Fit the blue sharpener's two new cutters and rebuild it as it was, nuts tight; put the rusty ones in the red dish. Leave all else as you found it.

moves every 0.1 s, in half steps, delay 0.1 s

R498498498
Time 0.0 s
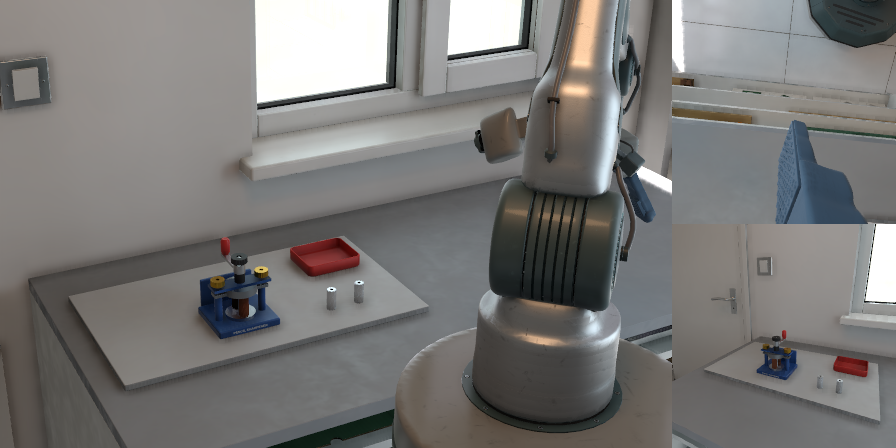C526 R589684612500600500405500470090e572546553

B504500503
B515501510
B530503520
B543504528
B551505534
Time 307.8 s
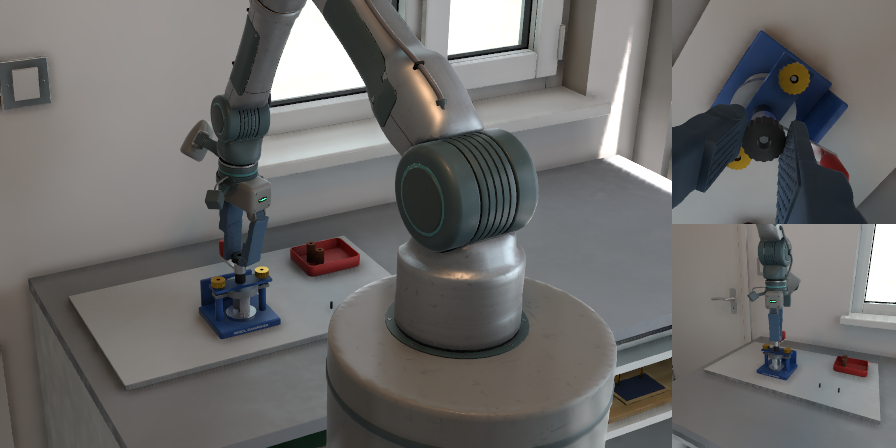C526 R457720662494600507435491575026e491578610

R514498503500614500500
R514498501500616500500
R515498497500618500500
R515498495500618500510
R511498496500584500500
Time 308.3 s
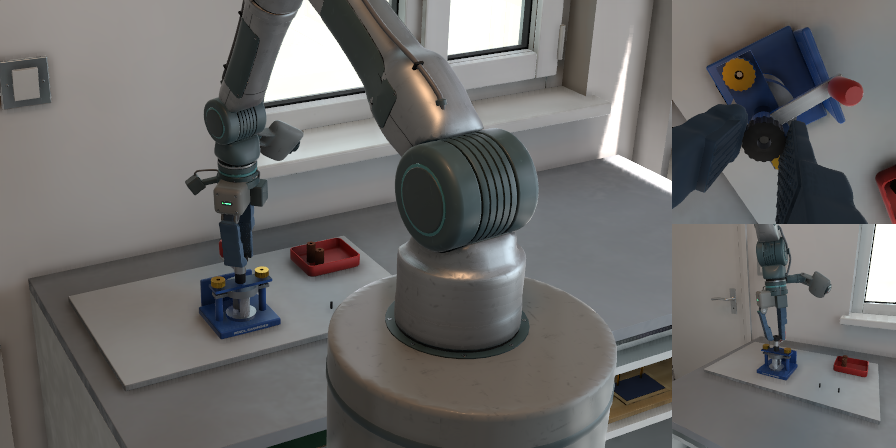C526 R460720663502600509534491594026e490578609

R507498497500536498500
R499498504500472498500
R493498507500418500500
R488498508500388500500
R485498505502382500500
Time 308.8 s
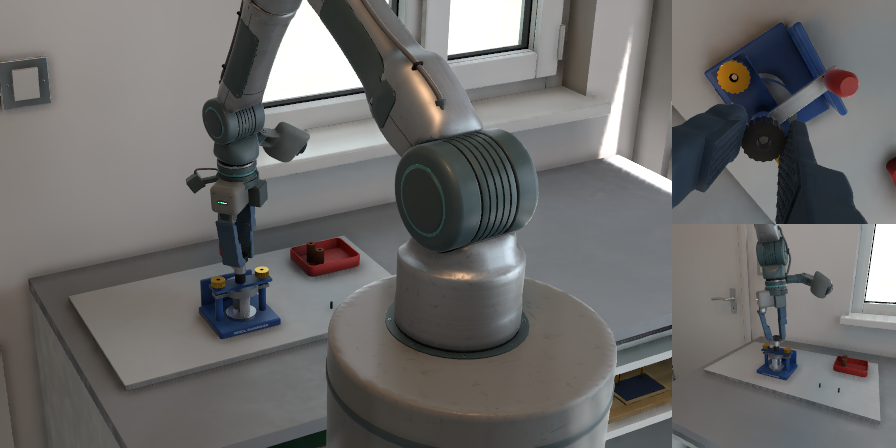C526 R460720663502600508524491597032e490578609

R484498497502384500500
R485496491500386500500
R488496489500386500500
R490498488500384502500
R493498484500384502500
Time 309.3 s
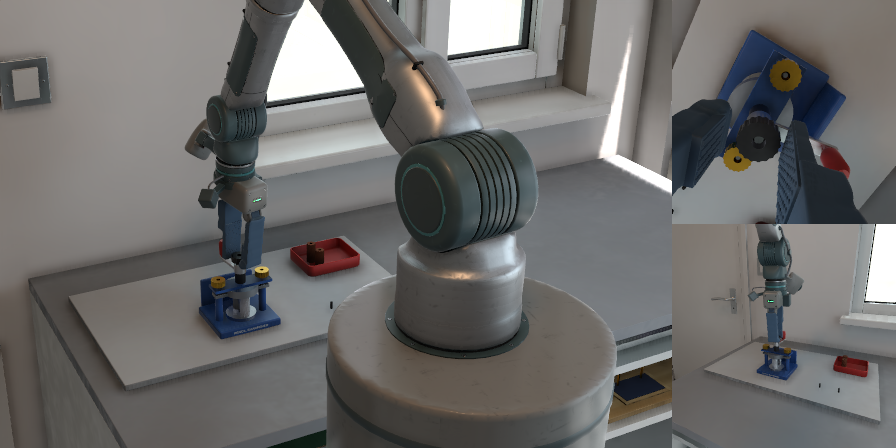C526 R456720662494600506427492567036e490578610

R495496483500382502500
R498496481500380500500
R504498480500380500500
R506498481498380500500
R509498483498380500500
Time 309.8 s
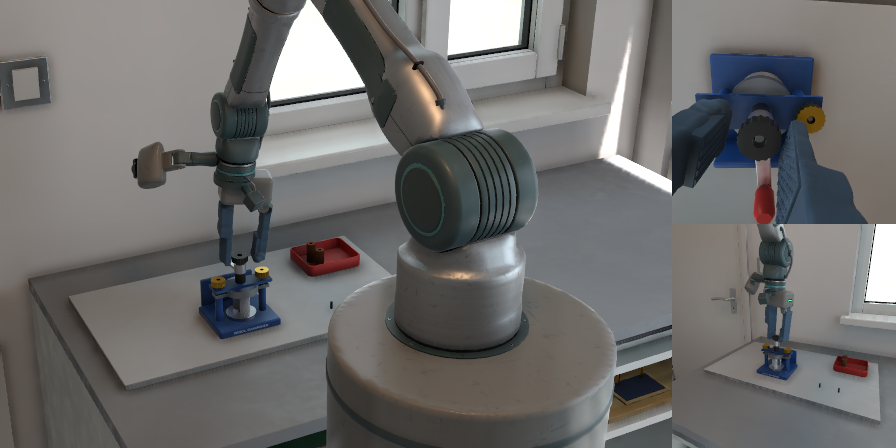C526 R455720658492600497406491466036e491579610

R513498486498378500500
R517498487498378500500
R518498491498380500500
R520498494500380500500
R518498500500380500500
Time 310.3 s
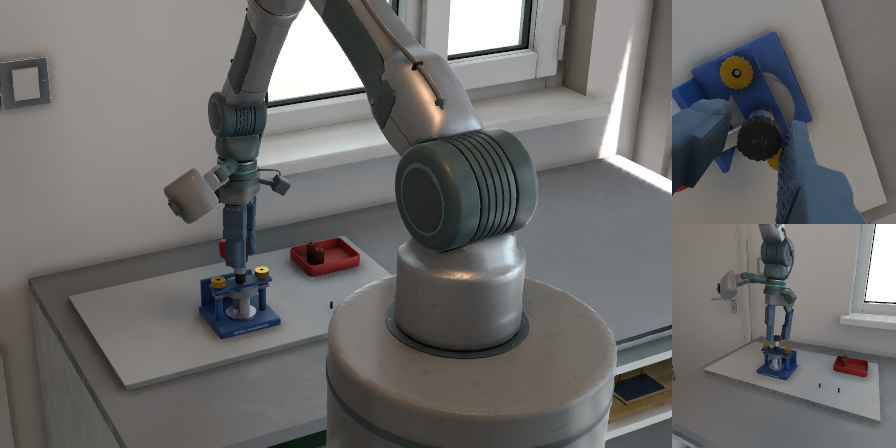C526 R458720655499600491490491401036e491580611

R518496503500380498500
R517498507500380498500
R515498509500380498500
R512498512500380498500
R505496515500380498500
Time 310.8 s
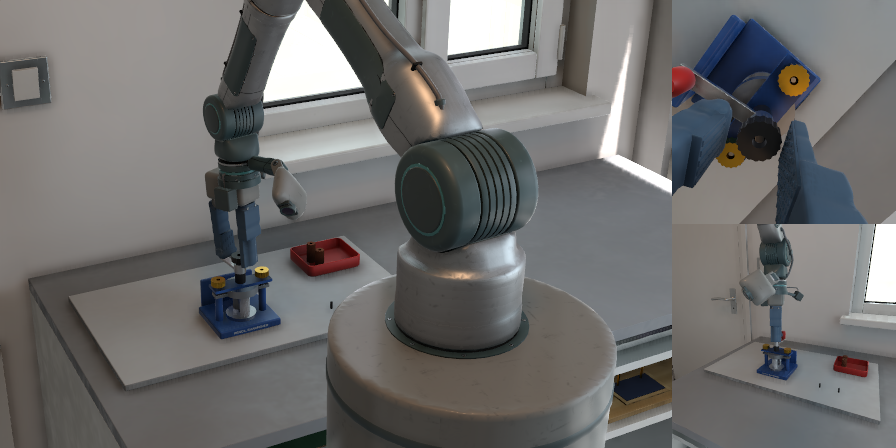C526 R462720657507600495584491447036e490580610

R502496513500404500500
R501498506502450500500
R502498500502486500500
hold
hold
